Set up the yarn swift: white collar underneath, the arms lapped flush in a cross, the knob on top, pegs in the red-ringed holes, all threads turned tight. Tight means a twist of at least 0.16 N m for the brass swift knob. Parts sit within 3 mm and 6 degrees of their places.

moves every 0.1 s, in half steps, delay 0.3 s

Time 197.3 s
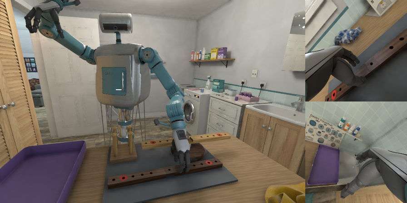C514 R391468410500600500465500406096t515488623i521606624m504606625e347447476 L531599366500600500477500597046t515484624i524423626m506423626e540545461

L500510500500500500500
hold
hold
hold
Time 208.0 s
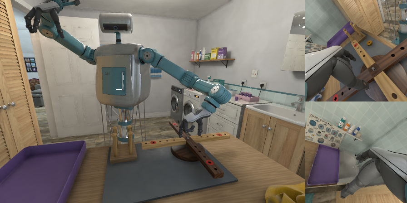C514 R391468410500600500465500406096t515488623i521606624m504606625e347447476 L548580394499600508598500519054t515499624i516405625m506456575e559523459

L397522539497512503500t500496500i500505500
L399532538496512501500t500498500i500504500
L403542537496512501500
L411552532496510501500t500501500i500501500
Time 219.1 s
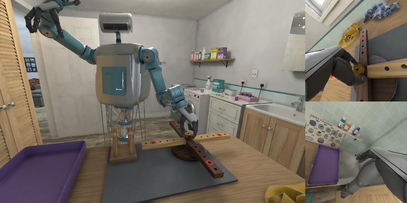C514 R392468410500600500465500406096t515488623i521606624m504606625e347447476 L549585403500600499425500567025t516481624i515425625m506456574e522558490

hold
hold
hold
L500502500500504500500t499495500i500504500e510498505
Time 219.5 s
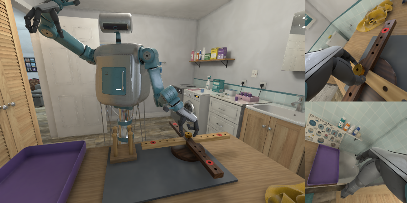C514 R391469410500600500465500406096t515488623i521606624m504606625e347447476 L549585403501600499403501523025t516481624i515425625m506456574e518559479

L500502500500508500500
L503500501500512500500i500504500
L502498499500518500500t500496500i500504500
L500498500500540500500t500501500i500504500
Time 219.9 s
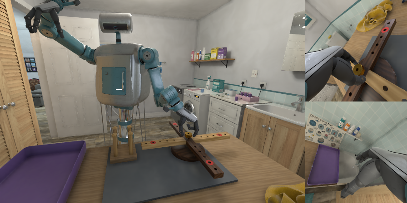C514 R391469410500600500465500406096t515488623i521606624m504606625e347447476 L548585403501600500403501524024t516480624i515426625m506456574e519559479

L500500500500564500500t500497500i500502500
L503500501500588500500t500490498i501509498m500500498e575468573
L503500501500606500500t501483496i502515496m500500497
L501500502498614501500t501482495i502517495m500500497
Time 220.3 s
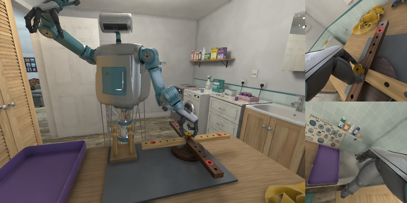C514 R391469410500600500465500406096t515488623i521606624m504606625e347447476 L549585403501600500408501540020t515477625i515429625m506456574e522558483

L500500500499614503500t500481495i502518495m500500497
L500498500501614502500m500500497
L501500502501614502500m500500497
L501500502501610502500m500500497e578410463
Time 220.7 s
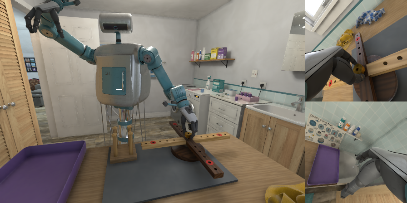C514 R391468410500600500465500406096t515488623i521606624m504606625e347447476 L549586403501600500457501590017t516475624i515431625m506456572e540549498

L502498499501604502500
L502498499498606501500m500500497
L500498500498612501500
L500500500501614502500i503518495m500500497
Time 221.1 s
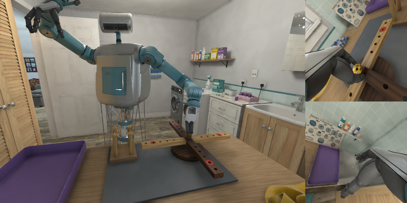C514 R392468410500600500465500406096t515488623i521606624m504606625e347447476 L549586403500600500536500593016t515475624i514431625m506456568e561528496

L497500499501614502500
L498498501500614500500
L500498500499614498500m500499498
L500498500500614500500
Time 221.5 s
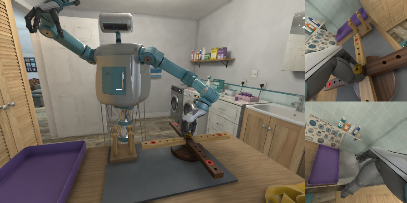C514 R391468410500600500465500406096t515488623i521606624m504606625e347447476 L549586403499600500587501550016t515475624i514431625m507456565e565522478

L500498500500612500500
L500496500500578500500
L500496500500534500500
hold
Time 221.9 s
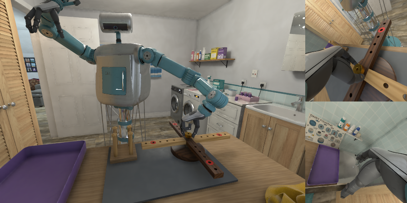C514 R391468410500600500465500406096t515488623i521606624m504606625e347447476 L549586403499600500592501461017t515475624i515431625m507456563e561519456

hold
hold
L500498500499496498500t501489498i502511498
L500498500499490498500t500498500i500502500
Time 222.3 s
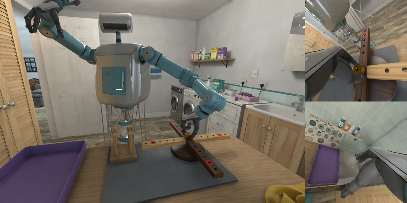C514 R391468410500600500465500406096t515488623i521606624m504606625e347447476 L549585403499600501573502431017t515475624i515431625m507455562e556520449

L500498500500472500500t500501500i500499500
L500498500500450500500t500502500i500499500
L498498501500422500500t501502500i500498500
L498500501500402500500t501502500i500498500
